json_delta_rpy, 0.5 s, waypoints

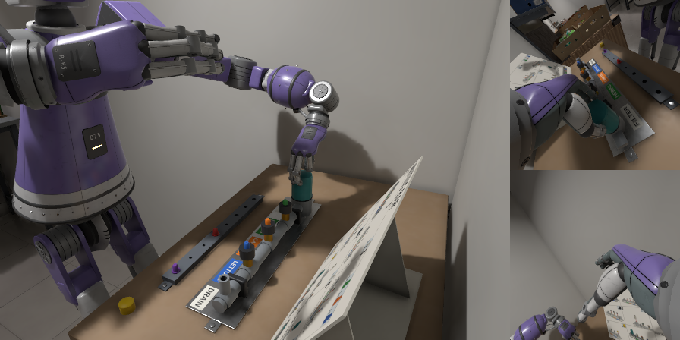R 415 -106 1316, 4 97 -24, 95 4 30, 96, tips 15 -12 123, 21 106 124, 4 106 125, -13 107 122. L 418 323 967, 0 0 -100, 5 100 0, 49, tips 15 -14 124, 24 -78 125, 6 -78 125, -10 -43 56. Base. Camera 712 -427 1356, -46 78 -42, 87 49 -4

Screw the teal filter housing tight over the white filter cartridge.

{"right": {"position": {"x": 0.2, "y": 0.3, "z": 0.2}}, "left": {"position": {"x": 0.9, "y": -0.1, "z": -0.3}, "rotation": {"roll": 0.3, "pitch": 0.0, "yaw": -50.3}, "grip": 0.36, "thumb": {"thumb_x": -0.6, "thumb_y": -11.6, "thumb_z": -1.4}, "index": {"index_x": -0.6, "index_y": 7.5, "index_z": -1.0}, "middle": {"middle_x": 0.2, "middle_y": 7.2, "middle_z": -1.6}, "ring": {"ring_x": 0.0, "ring_y": 0.0, "ring_z": -0.1}}, "base": {"forward": 0.1, "left": 0.0, "turn_left": 0.0}}
